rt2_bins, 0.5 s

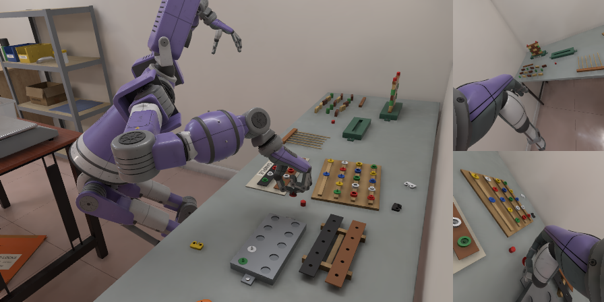R 447 -469 52, -5 -18 -98, 97 -25 0, 0, tips 17 37 106, 19 51 108, 7 44 69, -10 40 61. L 391 349 309, 0 0 -100, -100 0 0, 96, tips 15 12 123, 21 -106 124, 4 -106 125, -13 -107 122. Camera 202 -1178 541, 9 90 -43, 99 -13 -6

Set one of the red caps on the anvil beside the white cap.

0 69 69 127 110 132 128 255 128 128 128 128 128 128 128 128 128 128 128 128 128 128 128 128 128 128 0 128 128 128 128 128 128 128 128 128 128 128 128
